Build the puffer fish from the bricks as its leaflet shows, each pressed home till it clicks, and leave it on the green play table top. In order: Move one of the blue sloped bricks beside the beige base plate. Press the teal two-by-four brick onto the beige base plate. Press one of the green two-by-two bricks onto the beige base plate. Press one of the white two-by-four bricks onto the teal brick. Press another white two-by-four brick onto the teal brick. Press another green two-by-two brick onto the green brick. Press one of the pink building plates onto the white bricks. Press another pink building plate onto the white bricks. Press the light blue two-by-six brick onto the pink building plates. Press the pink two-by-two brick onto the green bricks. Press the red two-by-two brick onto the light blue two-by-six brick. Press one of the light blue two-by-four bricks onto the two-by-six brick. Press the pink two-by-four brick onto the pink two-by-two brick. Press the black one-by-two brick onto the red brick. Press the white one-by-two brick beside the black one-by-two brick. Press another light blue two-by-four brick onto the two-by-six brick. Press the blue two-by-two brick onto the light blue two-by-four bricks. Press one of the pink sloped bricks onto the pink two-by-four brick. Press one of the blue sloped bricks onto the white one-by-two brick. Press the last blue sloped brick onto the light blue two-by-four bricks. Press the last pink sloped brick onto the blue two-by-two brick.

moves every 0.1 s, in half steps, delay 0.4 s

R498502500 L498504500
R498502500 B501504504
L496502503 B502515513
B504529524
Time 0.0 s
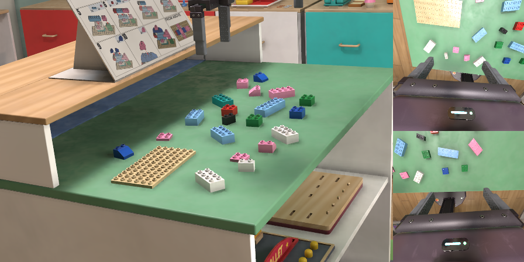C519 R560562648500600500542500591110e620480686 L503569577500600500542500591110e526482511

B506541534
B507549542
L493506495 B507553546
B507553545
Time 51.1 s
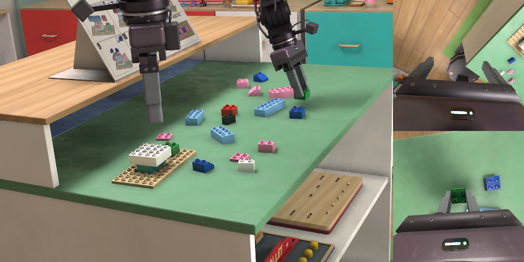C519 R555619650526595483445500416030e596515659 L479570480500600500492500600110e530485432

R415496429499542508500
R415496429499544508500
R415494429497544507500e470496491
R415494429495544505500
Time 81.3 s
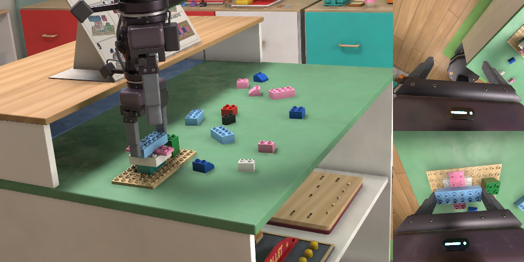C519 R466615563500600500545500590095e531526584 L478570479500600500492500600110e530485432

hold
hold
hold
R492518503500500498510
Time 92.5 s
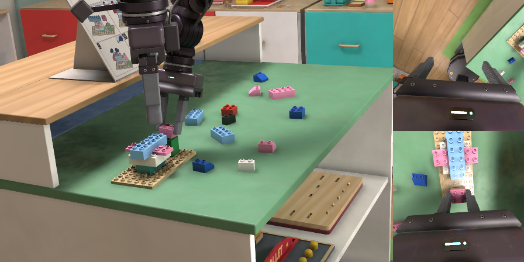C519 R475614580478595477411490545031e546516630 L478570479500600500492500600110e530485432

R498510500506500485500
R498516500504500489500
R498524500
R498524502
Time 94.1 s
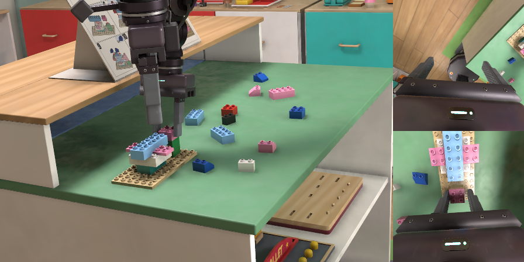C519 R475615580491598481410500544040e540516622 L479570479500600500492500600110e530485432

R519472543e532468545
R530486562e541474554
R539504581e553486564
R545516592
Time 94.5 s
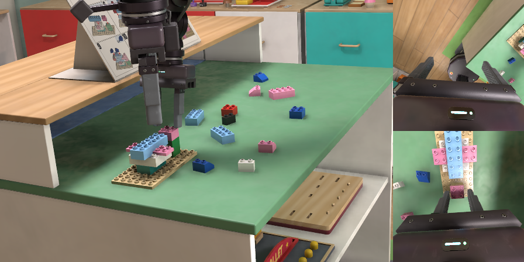C519 R476609583491598482410500544040e542512625 L478570479500600500492500600110e530485432

R546520596500498498500
R548520596
R548522594
R548522594500500500500e566498546
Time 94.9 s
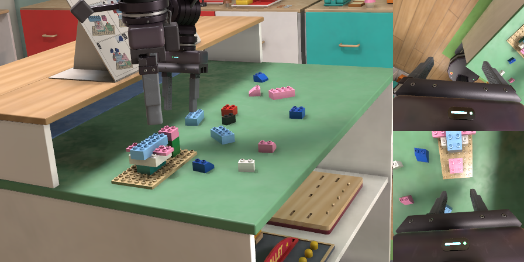C519 R486608602491598481410500544052e552509638 L479570479500600500492500600110e530485432

R548522596
R546520594
R545520592e564514532
R543524588e557512525
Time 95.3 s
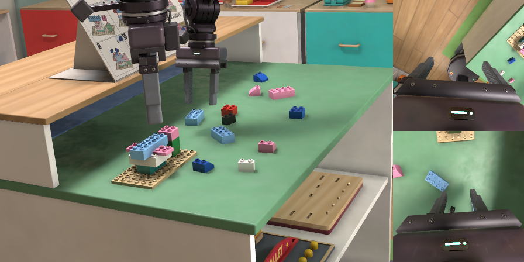C519 R497612624491598481410500543052e565510648 L479570480500600500492500600110e530485432

R536526571500498500500e546508521
R524526551e536514512
R513524530e524518512
R504518513e517508505
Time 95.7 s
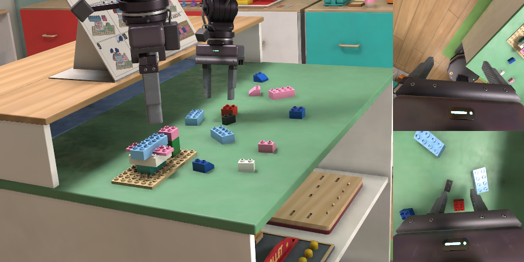C519 R507616641491598481410500543052e576512654 L479570480500600500492500600110e530485432

hold
R498504500
hold
hold
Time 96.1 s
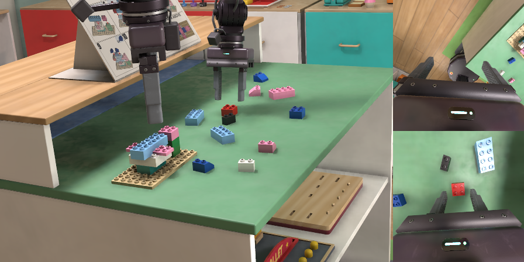C519 R511620649491598481409500542052e580515655 L479570480500600500492500600110e530485432

R498522498
R497538496
R498534498
R498522500
R498512500
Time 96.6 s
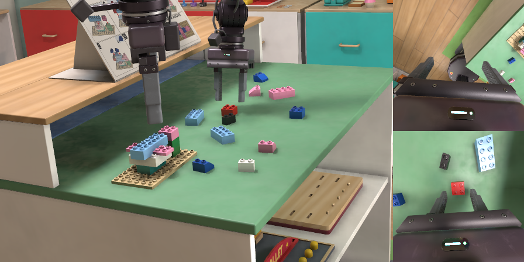C519 R511621649491598481409500542052e579516655 L479570480500600500492500600110e530485432

R498506500
hold
R496504499502500500460
R498504500502500500460
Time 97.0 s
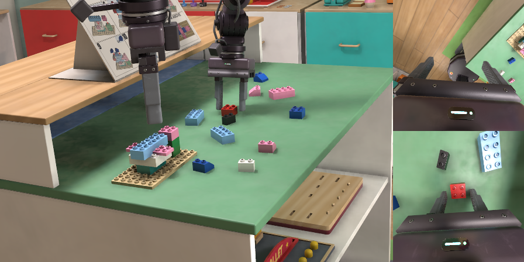C519 R511627649491598481409500542052e578518654 L478570480500600500492500600110e530485432

R498502500500500498460
hold
R496502501500500500500
R498504500500500500460
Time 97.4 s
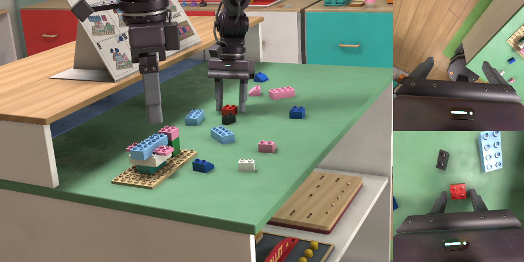C519 R511627649491598482409500542052e577518654 L479570480500600500492500600110e530485432

R498504500500500500469
hold
R498502500
R498492500
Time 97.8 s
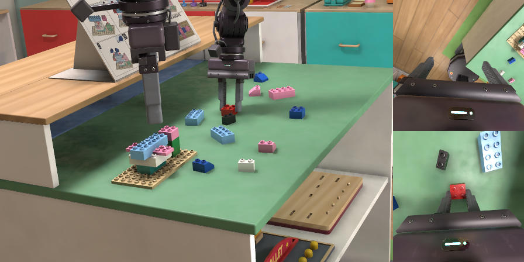C519 R511627649491598481409500542031e577518654 L479570480500600500492500600110e530485432

R496480499
R492466489
R486458478
R475458459498500498500
R464464441
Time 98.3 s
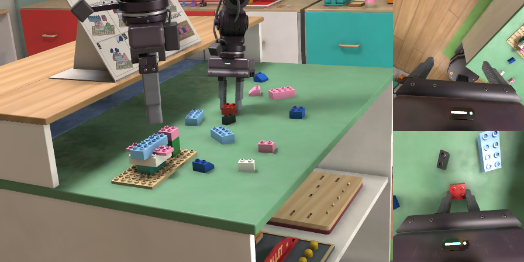C519 R511624649491598481409500542031e578517655 L479570480500600500492500600110e530485432

R457476422498500498500
R451484409496500499500e465490485
R448490405495500497500e454492477
R446488407496502499500e457498475
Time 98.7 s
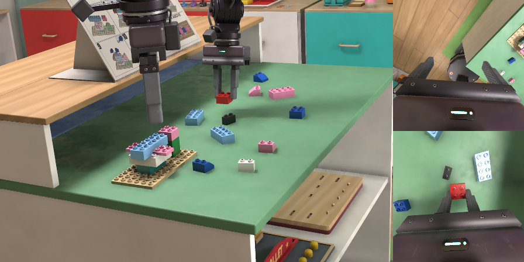C519 R506615640491598480409501542031e577514654 L479570480500600500492500600110e530485432

R448488407496502499500e457500475
R448488407496500499500e452496469
R448490407496500499500e452498465
R448490407496500499500e453498459
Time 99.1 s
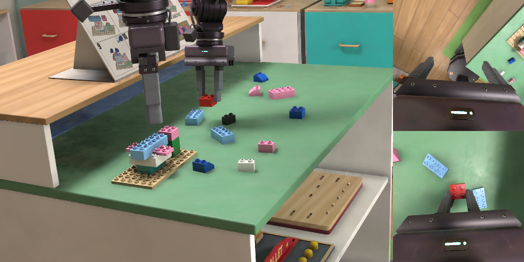C519 R494611617493597477410503543031e565514648 L478570480500600500492500600110e530485432

R448490407496500499500
R448488407496502499500
R449490409496502499500
R447488409496500501500
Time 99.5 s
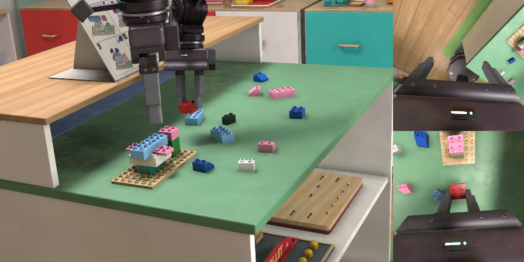C519 R484608599494596475410506543031e552514638 L479570479500600500492500600110e530485432

R448490407496500501500
R449492409496500499500
R452498419496500499500
R458508430
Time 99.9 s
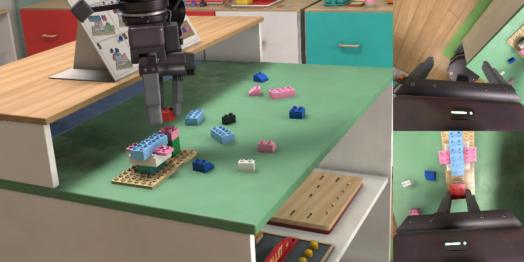C519 R473604578494596471410508544031e541515624 L478570479500600500492500600110e530485432

R470520452498500500500
R481528473
R488528490
R491522497
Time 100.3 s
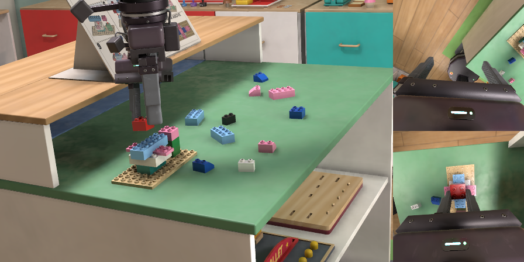C519 R463603559495595469410510543031e533518604 L478570479500600500492500600110e530485432

R496514501
R496508503
hold
hold
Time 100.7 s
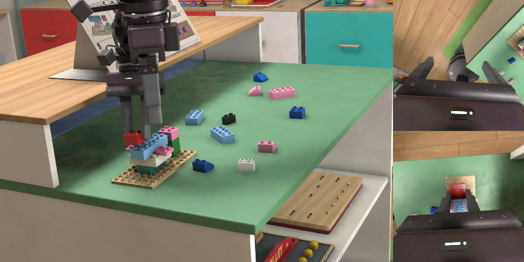C519 R461608555495595468410510543031e532521598 L478570479500600500492500600110e530485432

R496510501500502498500
R496514501500504498500
R496512501
R494506499
R498506498502500500500
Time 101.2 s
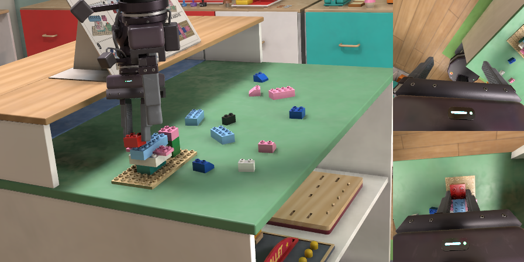C519 R461609555495595468410510543031e532521597 L478570479500600500492500600110e530485432

R500506498504500501500e501488518
R500506498507500503500e499486518
R496506501511500502500e501486506
R496508501515500504500
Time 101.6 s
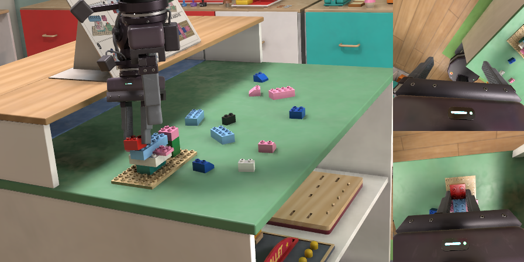C519 R461610554495595469411510545031e532522597 L478570479500600500492500600110e530485432

R494510503517500505500
R496512503
R496516503
R496518503
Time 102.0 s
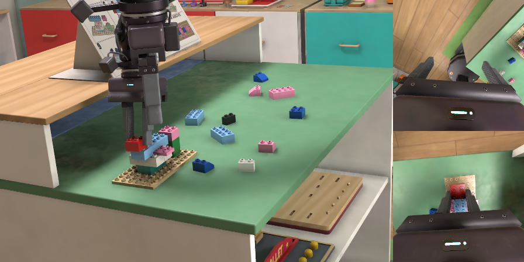C519 R462610554493597475411505545031e531520596 L479570479500600500492500600110e530485432

hold
hold
R496510503502500500510
R496506503502500500509
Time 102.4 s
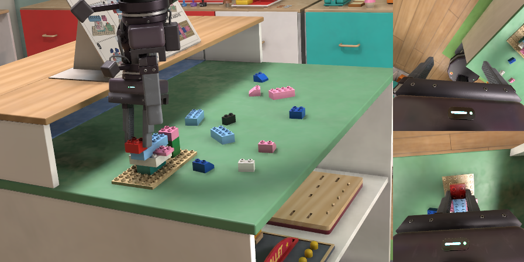C519 R462611554491598481411500545031e531520595 L479570479500600500492500600110e530485432

hold
hold
hold
hold
